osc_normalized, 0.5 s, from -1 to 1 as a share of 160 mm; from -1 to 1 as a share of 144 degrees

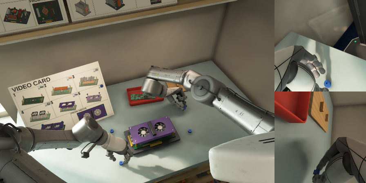R 664 -212 858, -64 -43 -64, 56 -83 -1, 4, tips 16 36 134, 17 64 135, 7 48 71, -11 46 62. L 477 189 867, 0 0 -100, 37 93 0, 32, tips 15 -26 134, 26 -75 136, 6 -75 136, -11 -44 71. Base. Camera 33 223 1734, 67 -19 -72, -31 -95 -3

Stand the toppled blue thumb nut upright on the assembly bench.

[0.002, -0.001, -0.132, -0.001, 0.001, 0.001, 0.98, -0.007, -0.027, 0.007, -0.005, 0.027, 0.009, 0.001, -0.003, 0.013, 0.000, -0.007, 0.006, 0.000, 0.000, 0.000, 0.000, 0.000, 0.000, 0.37, 0.000, 0.000, 0.000, 0.000, 0.000, 0.000, 0.000, 0.000, 0.000, 0.000, 0.000, 0.000, 0.000, 0.000, 0.000]
